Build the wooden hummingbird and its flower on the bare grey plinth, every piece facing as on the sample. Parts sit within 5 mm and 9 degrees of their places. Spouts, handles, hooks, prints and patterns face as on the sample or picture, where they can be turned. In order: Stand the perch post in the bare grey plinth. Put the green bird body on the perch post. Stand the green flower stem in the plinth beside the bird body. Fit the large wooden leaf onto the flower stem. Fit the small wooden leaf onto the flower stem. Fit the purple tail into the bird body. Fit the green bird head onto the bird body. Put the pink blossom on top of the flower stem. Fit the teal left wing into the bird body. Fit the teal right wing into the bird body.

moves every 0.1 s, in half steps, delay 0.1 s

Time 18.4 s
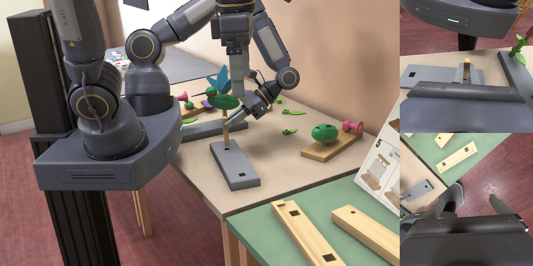C522 R514558447500600500483500401110e439488465 L507628571415550483481500598012e526530604

hold
L498504501
L496510501
L496516501
L498516500
L498516500
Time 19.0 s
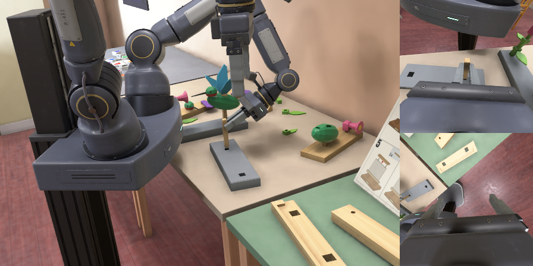C522 R514558447500600500483500401110e439488465 L507630571415550483481500598012e527532604

L498514501
hold
L500504502500500500500
hold
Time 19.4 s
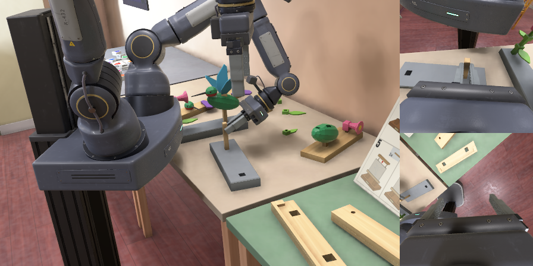C522 R514558447500600500483500401110e439488465 L507632571415550483481500598012e528533604

hold
hold
L498506500
L498508500501500496500
L498512501
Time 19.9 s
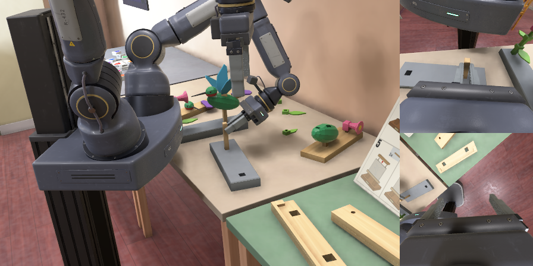C522 R514558447500600500483500401110e439488465 L507632571415549484481500598012e528534603

L498514501
hold
hold
hold
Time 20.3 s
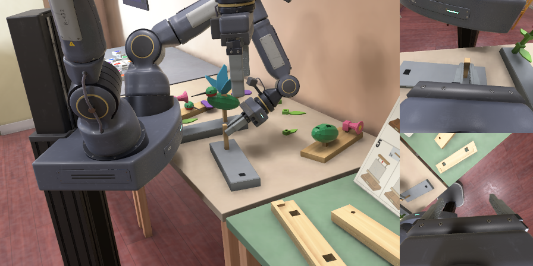C522 R514558447500600500483500401110e439488465 L507634571415550484481500598012e529535603

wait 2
L498510501
L500514502501500496500
L500522502
L500526502
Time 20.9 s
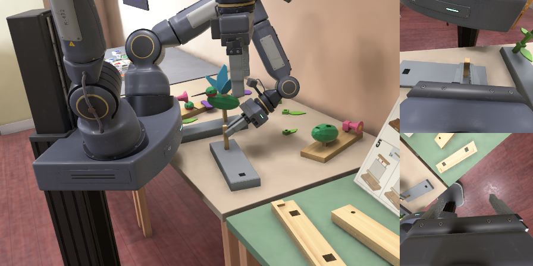C522 R514558447500600500483500401110e439488465 L507635571415550484481500598012e529536603

L500522502
L500518502
L500512502501500494500
hold
hold
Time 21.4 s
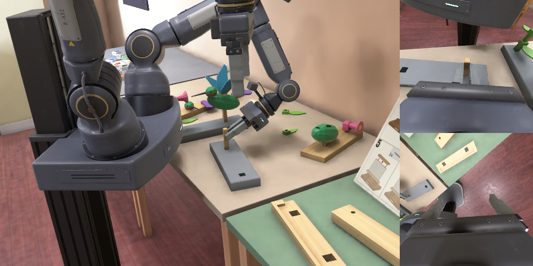C522 R514558447500600500483500401110e439488465 L507637571415550484481500598012e530537603

L500510502501500496500
L498508501
L498506501500500498500
L498504501
L496504501
hold
hold
L496502501500500500500
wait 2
L496502501500500500540
L496500501500500500540
L496500501500500500540
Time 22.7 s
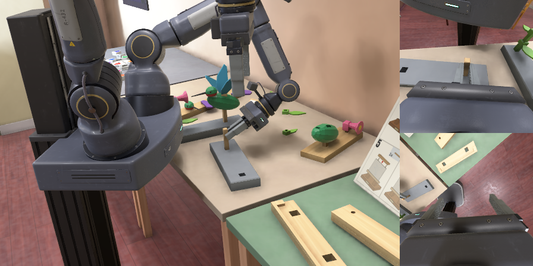C522 R514558447500600500483500401110e439488465 L507637571415550484481500598012e530537603

L496500501500500500540
L498500500500500500540
L500498500500500500535
L504490501
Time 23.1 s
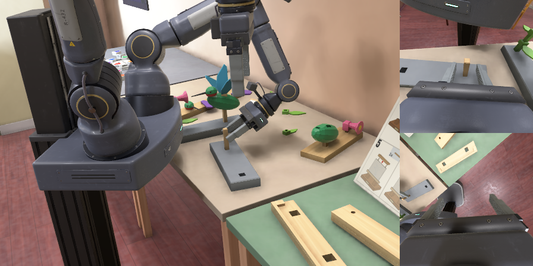C522 R514558447500600500483500401110e439488465 L506637571415550484481500598052e530537603

L512480503
L521462505499502498500
L532448506495504495500
L540448504482512488500
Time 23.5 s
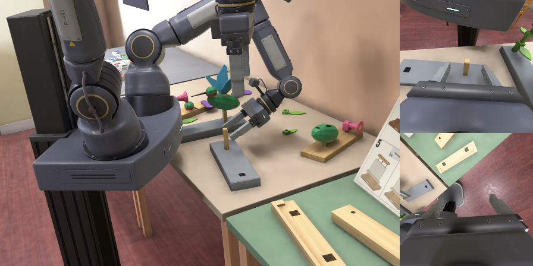C522 R514558447500600500483500401110e439488465 L510631572415551484482501598075e528532604

L543460502470520478500
L548470499465526475500
L546478499465528473500
L544482498465532473500
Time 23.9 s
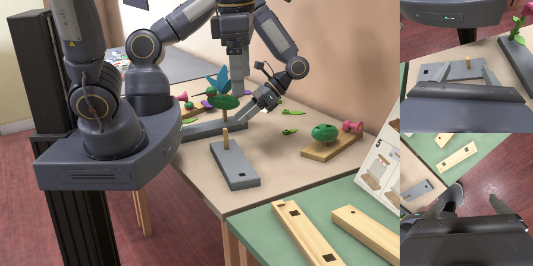C522 R514558447500600500483500401110e439488465 L520623572421560485498522597075e524526607

L544484498465532473500
L542488496467532474500
L542492496469534474500e494498515
L542492498471536475500
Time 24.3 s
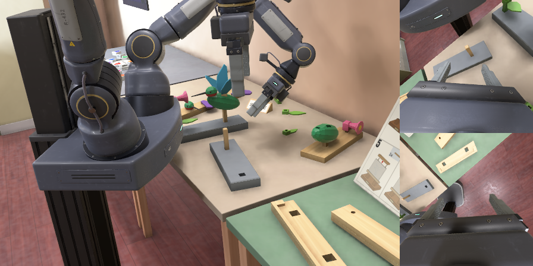C522 R514558447500600500483500401110e439488465 L530620571432572487531545584075e522524610

L540492497473536475500
L540492497473538475500
L540494497474540473500
L540496497476540474500
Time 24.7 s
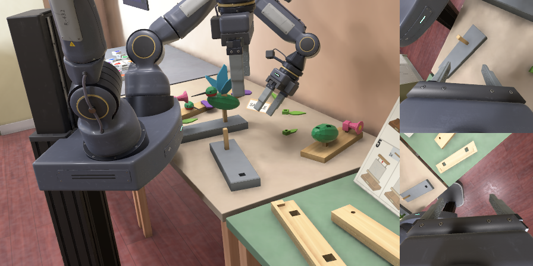C522 R514558447500600500483500401110e439488465 L538619570441580489557551565075e521524612

L540496497477540476500
L540496497479542476500
L540496497479542474500
L540498497481542475500
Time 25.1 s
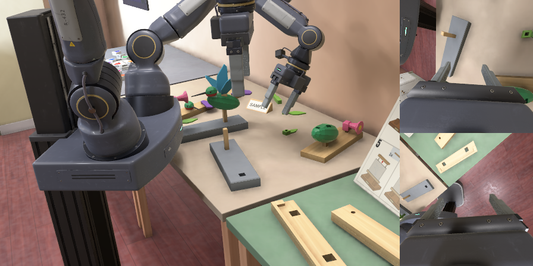C522 R514558447500600500483500401110e439488465 L547618570453588491581547535075e521523613

L542498496483544475500
L540500495487544478500
L542498496487546476500
L542500496487548476500
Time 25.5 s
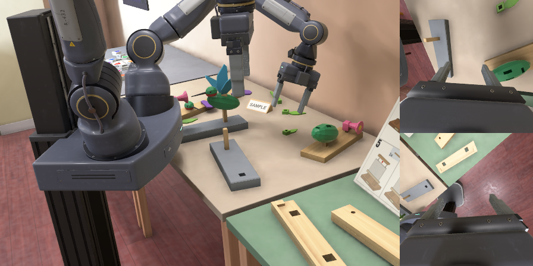C522 R514558447500600500483500401110e439488465 L556618569466594493594535502075e521524613

L544500496489548477500
L546502497491548477500
L547504495493548478500
L548506495495548478500
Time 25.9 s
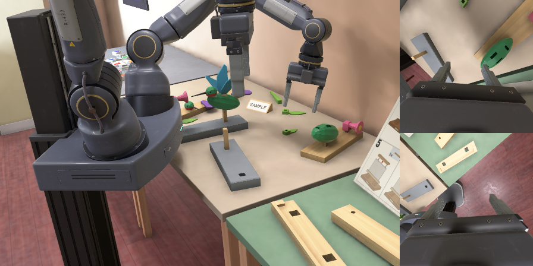C522 R514558447500600500483500401110e439488465 L566619568480598496593518466075e522526613

L550510496497548479500
L553514494499548479500
L551524494499546479500
L540538495500536484500
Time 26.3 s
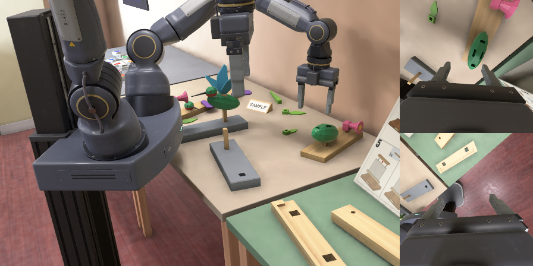C522 R514558447500600500483500401110e439488465 L577621566493600498577504436075e525530611

L525550498500524490500
L513544499501512494500
L502530500
L498514501
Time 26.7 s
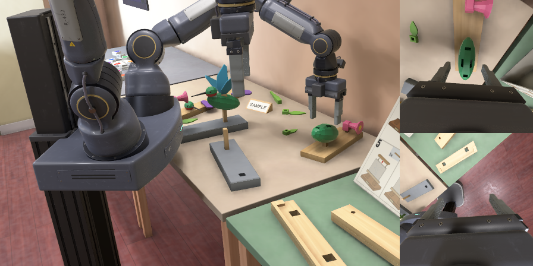C522 R514558447500600500483500401110e439488465 L582631566500600499566500425075e528535609

Le503510505
hold
hold
hold
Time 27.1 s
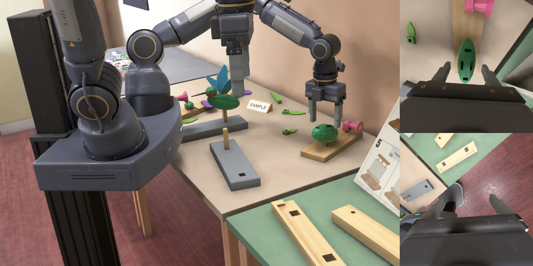C522 R514558447500600500483500401110e439488465 L582632566500600500566500425075e528536610

L498504500
L498512500
L500526500
L500534502502498500500
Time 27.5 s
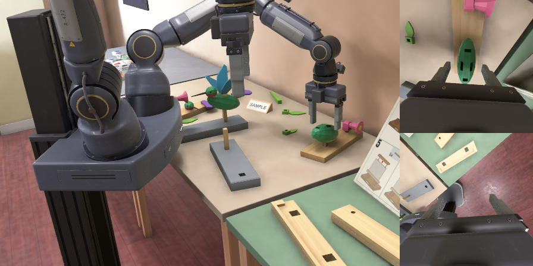C522 R514558447500600500483500401110e439488465 L582635566500600500566500425075e529538609

L498536501
L498532500500500500500
L498524501
L498518501
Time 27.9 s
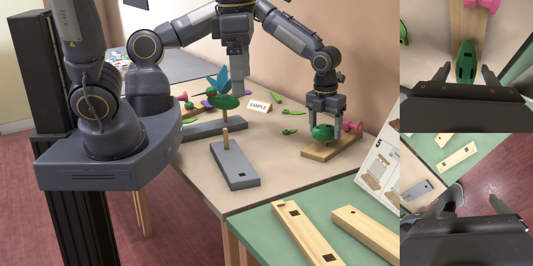C522 R514558447500600500483500401110e439488465 L582642566499600500566500425075e531542608

hold
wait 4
L498498500500500500460
L498500500500500500460
L498500501500500500460
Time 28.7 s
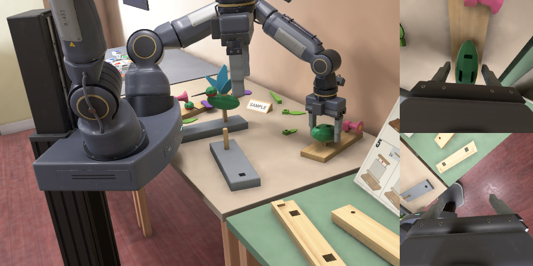C522 R514558447500600500483500401110e439488465 L582643566499600500566500425075e531543608

hold
L500498502500500500460
L500498500500500500460
L498498500500500500490
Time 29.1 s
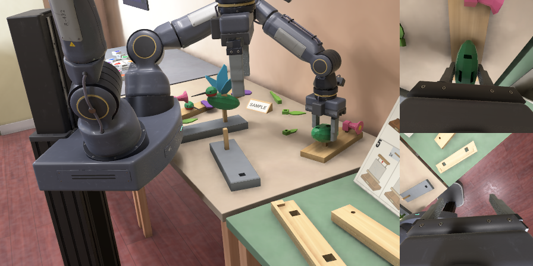C522 R514558447500600500483500401110e439488465 L582643566499600500566501425050e531543608

L498498500500500500490
L498492500500500500490
L498482500
L498468501
L498456501
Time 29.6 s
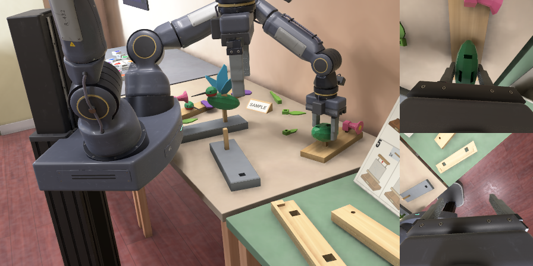C522 R514558447500600500483500401110e439488465 L582641566499600500566501425050e530541608

L496446501500498500500
L489438502500494500500
L468432503500488500500
L439432504500478500500
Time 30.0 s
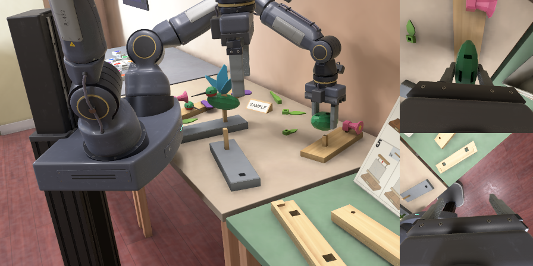C522 R514558447500600500483500401110e439488465 L581630566499600500569501427050e526532610

L416436507500468500500
L404448508500462500500
L397460508500458500500e443432521
L393470507500454500500
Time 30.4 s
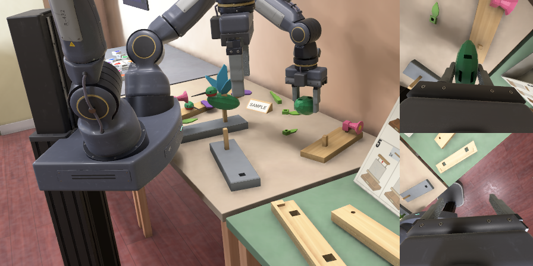C522 R514558447500600500483500401110e439488465 L563618567500600500584500445050e515515615

L389476508500452502500
L389482508500452502500
L389490508500454500500
L387496508500454500500
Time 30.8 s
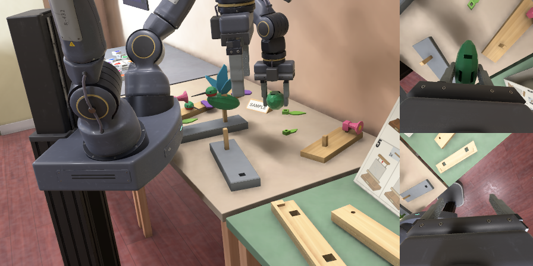C522 R514558447500600500483500401110e439488465 L540613569500600500597500477050e501503616

L387502508500456502500
L391510509500460502500
L397522508500464500500
L414534506500472500500
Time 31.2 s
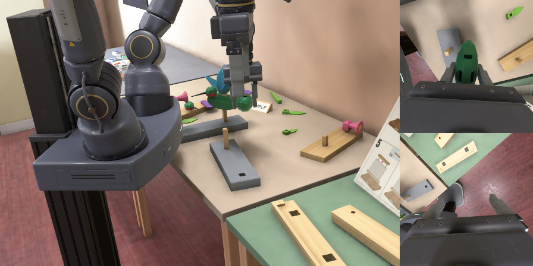C522 R514558447500600500483500401110e439488465 L517615570500600500600500508050e492496614

L441536504500482502500
L470532503500492502500
L489522502
hold
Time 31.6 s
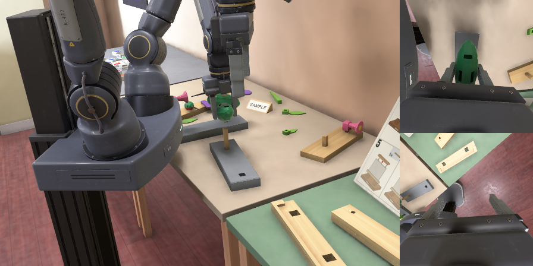C522 R514558447500600500483500401110e439488465 L507622571500600500598500519050e495497610

hold
L498498501
hold
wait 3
L498504500
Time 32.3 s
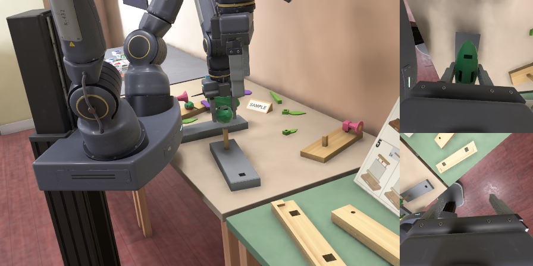C522 R514558447500600500483500401110e439488465 L507623571500600500598500519050e495497610

L498508500
L498510500
L498510501499500498500
L498508501
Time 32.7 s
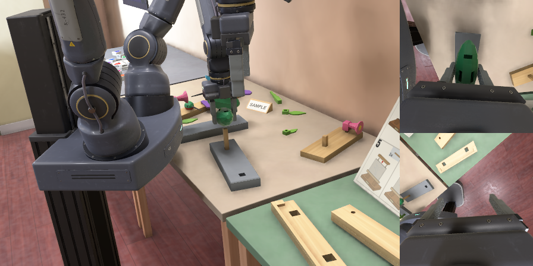C522 R514558447500600500483500401110e439488465 L507625571500600499598500519050e497498608

L498506501
L498504500
L500502498
L500502498
